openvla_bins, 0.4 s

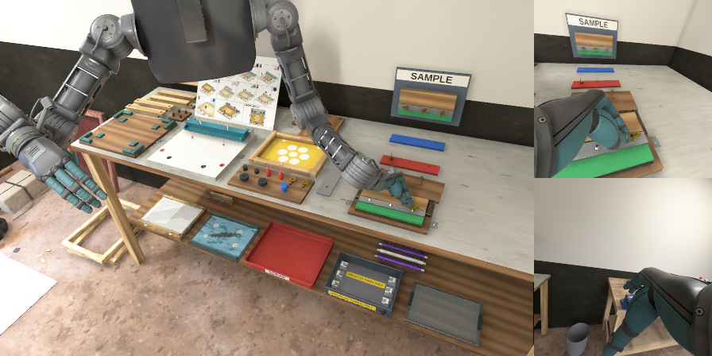R -329 23 733, 59 65 48, 49 18 -85, 96, tips 15 -12 123, 21 106 124, 4 106 125, -13 107 122. L 426 71 1152, 61 76 21, -44 55 -71, 0, tips 15 -38 124, 17 -50 125, 6 -45 63, -10 -43 56. Base. Camera 869, -9 -78 -62

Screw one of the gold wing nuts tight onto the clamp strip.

128 128 128 128 128 128 255 128 128 128 128 128 128 128 128 128 128 128 128 128 128 130 128 128 128 1 128 128 128 128 128 128 128 128 128 128 128 128 128 128 128
